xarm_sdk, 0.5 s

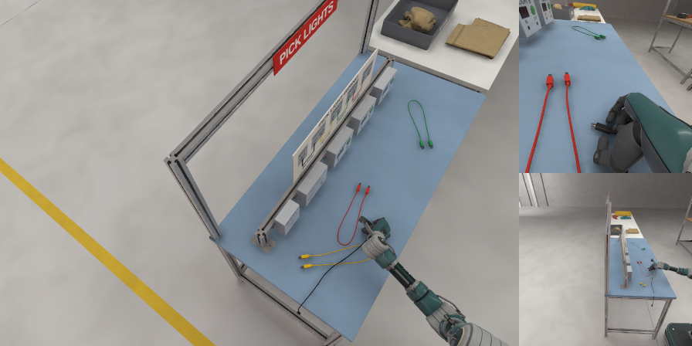R 420 -530 847, 45 -21 -86, -44 -90 -1, 14, tips 17 27 106, 17 67 108, 6 44 74, -10 40 66, -22 39 60. Base. Camera 406 111 2252, 35 -37 -86, -82 -56 -9
arm.set_servo_cartesian([420.3, -529.6, 846.8, -179.6, -30.2, -26.0])
arm.set_gripper_position(120)
arm.move_thumb(17.1, 26.8, 106.2)
arm.move_index(17.3, 66.8, 107.6)
arm.move_middle(6.3, 43.9, 73.7)
arm.move_ring(-10.1, 40.0, 66.4)
arm.move_little(-21.5, 38.8, 59.5)
base.move(0.0, 0.0, 0.0)

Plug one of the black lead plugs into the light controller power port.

arm.set_servo_cartesian([420.4, -529.3, 844.7, -179.6, -30.0, -26.1])
arm.set_gripper_position(35)
arm.move_thumb(18.1, 31.8, 106.2)
arm.move_index(18.2, 57.8, 107.5)
arm.move_middle(6.3, 44.0, 73.8)
arm.move_ring(-10.2, 39.9, 66.4)
arm.move_little(-21.4, 38.9, 59.4)
base.move(0.0, 0.1, 0.0)
